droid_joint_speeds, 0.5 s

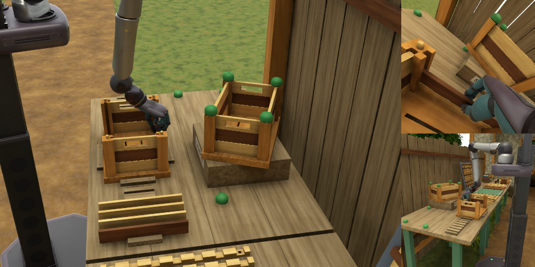R joints 40 83 -2 106 -24 -48 -2, 398 -213 105, 3 -1 -100, 97 -25 3, 5, tips 15 36 124, 23 56 125, 7 56 125, -10 43 56, -22 42 51. Torso joints 997. Base. Camera -93 -1647 977, 36 78 -51, 91 -42 1

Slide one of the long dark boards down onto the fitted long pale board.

[0.00, 0.01, 0.00, -0.01, 0.00, 0.00, 0.00, 0.85, -0.005, -0.042, 0.012, 0.003, 0.025, 0.007, 0.002, 0.025, 0.009, 0.000, 0.000, 0.000, 0.000, 0.000, 0.000, 0.000, 0.000, 0.000, 0.000]
